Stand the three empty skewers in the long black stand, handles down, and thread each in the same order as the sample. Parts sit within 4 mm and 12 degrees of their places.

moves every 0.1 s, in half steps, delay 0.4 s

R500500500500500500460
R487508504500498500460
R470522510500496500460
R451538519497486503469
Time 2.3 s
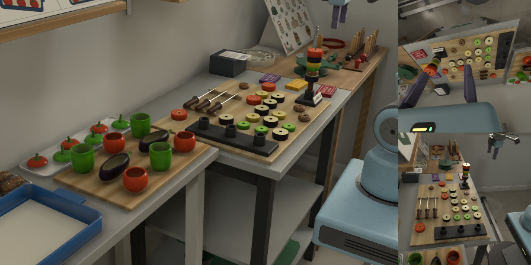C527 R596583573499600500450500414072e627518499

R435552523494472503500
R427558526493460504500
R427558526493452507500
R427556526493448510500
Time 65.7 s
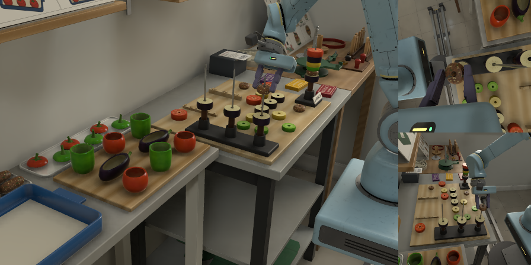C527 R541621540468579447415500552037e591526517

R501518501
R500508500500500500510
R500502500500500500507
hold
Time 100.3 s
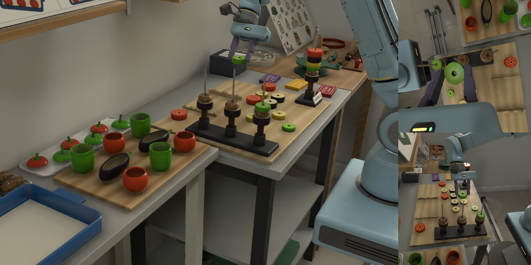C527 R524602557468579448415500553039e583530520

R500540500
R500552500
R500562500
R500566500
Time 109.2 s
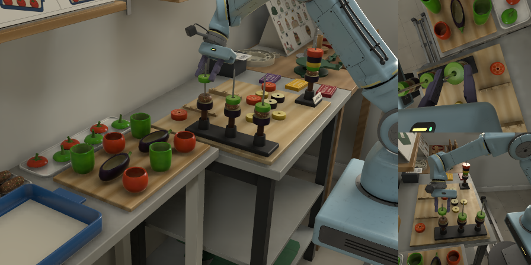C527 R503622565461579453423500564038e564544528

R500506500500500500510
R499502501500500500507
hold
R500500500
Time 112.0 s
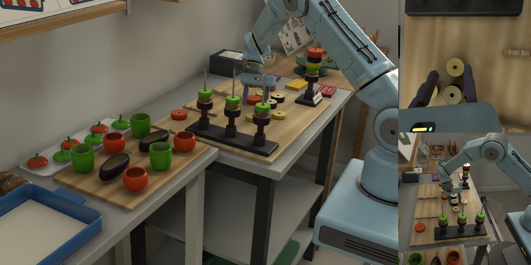C527 R540649589482579441404500528051e571559558

R500520494
R499508499
hold
hold
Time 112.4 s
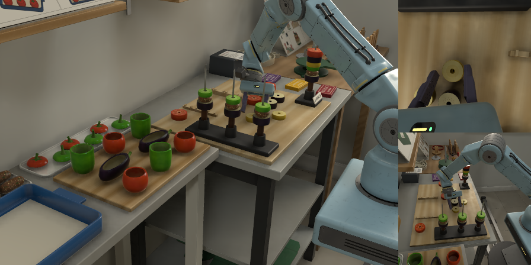C527 R540657587482579441404500528051e568563559

R500500500500500500488
hold
hold
R500500500500500500493
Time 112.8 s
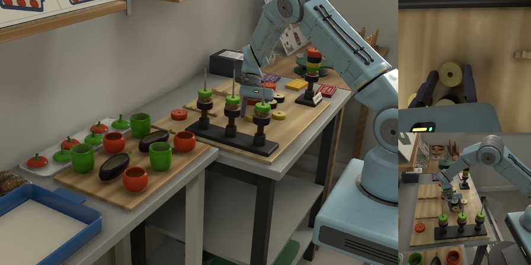C527 R539659586482579441404500528051e568563559

hold
hold
hold
hold
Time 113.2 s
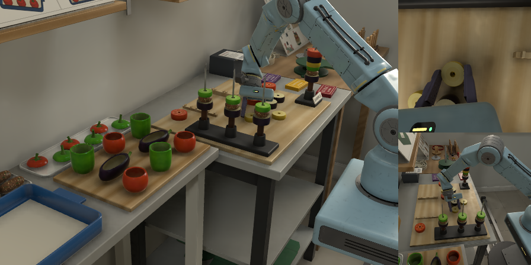C527 R539659586482579441404500528042e568563559

hold
hold
hold
hold
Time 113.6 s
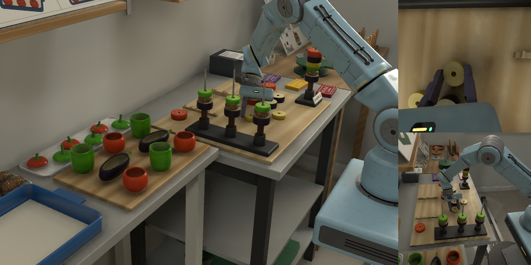C527 R539658586482579441404500528038e568563559

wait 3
R500478497
R501452493501500499500
R504428482
R507418470
R509412459
R512412448
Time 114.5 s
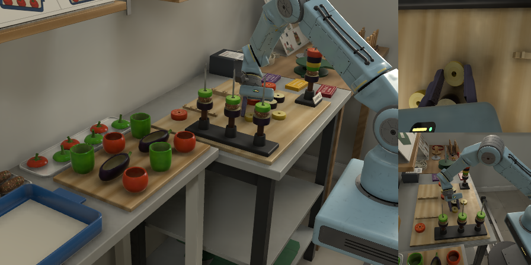C527 R539655586482579441404500528038e569560557

R513418440500506500500
R513420438500512500500
R515422436497516500500
R515424433497520500500
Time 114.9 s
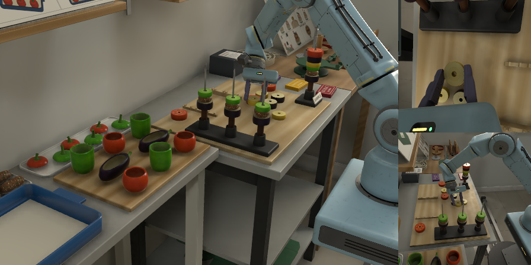C527 R541637579483579442404500529038e575546546

R511428435500522500500
R506430436500520500500
R502440443500516500500
R497452452500512500500
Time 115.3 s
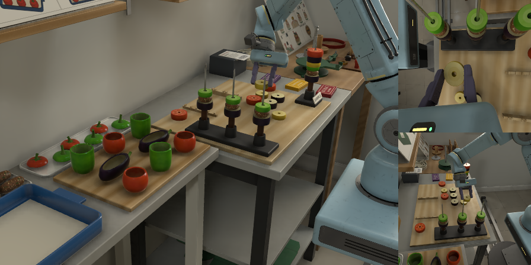C527 R544620565477579443408500538038e586532530

R493468465
R493482479499502499500
R494492489
R499496496
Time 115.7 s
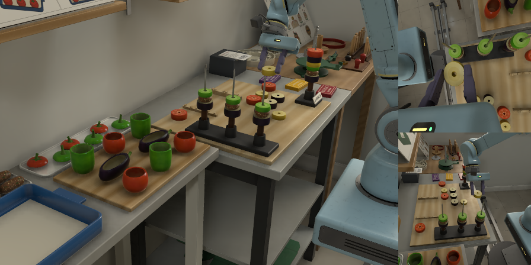C527 R546606552469579448414500551038e599523516

hold
hold
hold
R491500483
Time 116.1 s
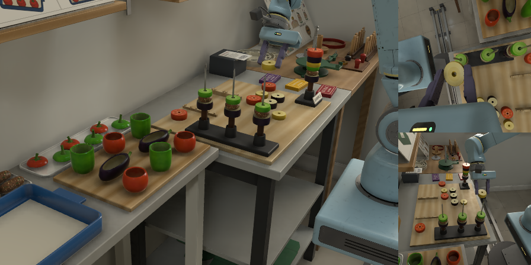C527 R544602547468579448415501553038e601523514

R485502466
R485504466
R490506476
R494516489
R499530496
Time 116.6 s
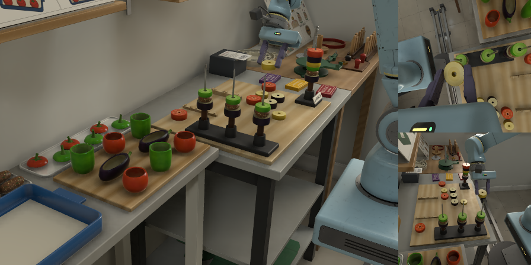C527 R543602545468579448415501552038e601522513

R500552500
R500566500
R500568500e456516516
R500564500
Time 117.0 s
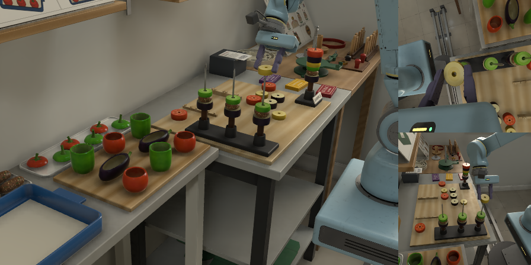C527 R541605540468579448415501552038e600522513

R500550500
R500534503
R499518501
R497508500500500500512
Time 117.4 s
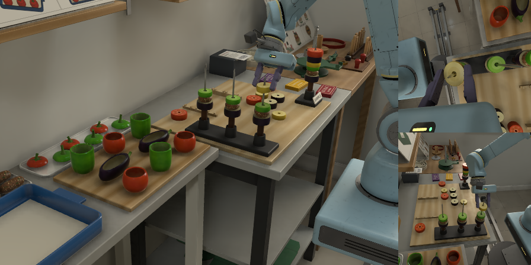C527 R541617541468579447415501552038e594525515

hold
R500500500
hold
hold
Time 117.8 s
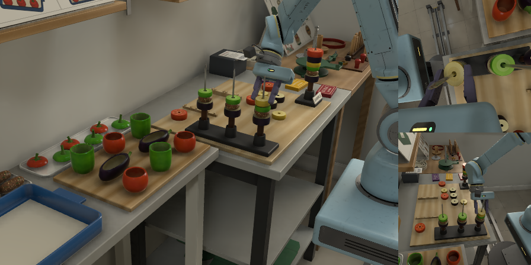C527 R541625541468579448415501552038e588527518

hold
R510502524
R520504548501498501500
R528512566503484500500
R528520572506468497500
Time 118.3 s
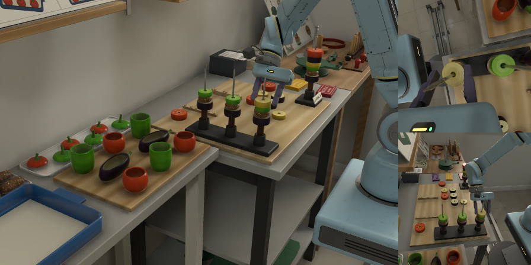C527 R541625541468579448415501552050e588527518

R525526572508458497500
R525528566507450499500
R525530563504446499500
R525534563503446497500
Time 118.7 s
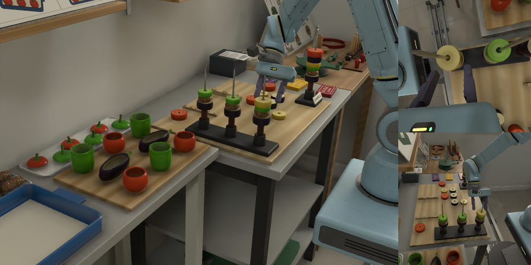C527 R545627552473580446411500545050e585531527

R526534562500446497500
R526534562499448499500
R528536560494448500500
R529536559493450499500
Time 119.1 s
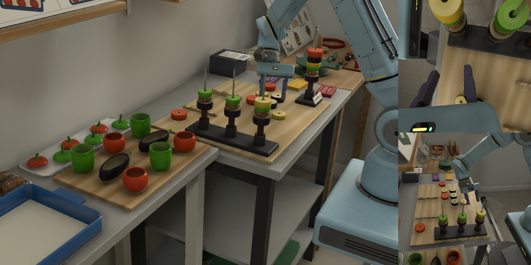C527 R551633566495583444400500509050e579540539

R526536556493460499500
R522534549494472497500
R516528535497484497500
R509522520
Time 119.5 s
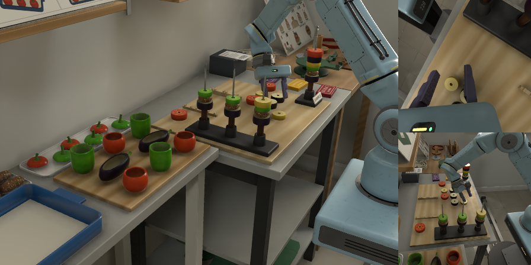C527 R557641580518581444405500469050e575550551

R504512507
hold
hold
R500500500
